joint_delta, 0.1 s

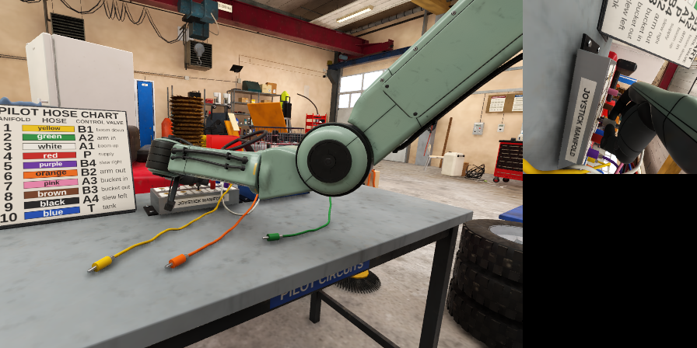R joints -20 36 56 -71 -60 6, 822 30 934, 20 -90 -38, 98 20 6, 1, tips 23 41 128, 24 68 130, 8 55 76, -14 52 67. Torso joints 650. Camera 133 435 1100, 71 -68 -18, -69 -73 4

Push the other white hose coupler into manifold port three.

R501498509505497489499t504520489i504479488m500500500r500500500
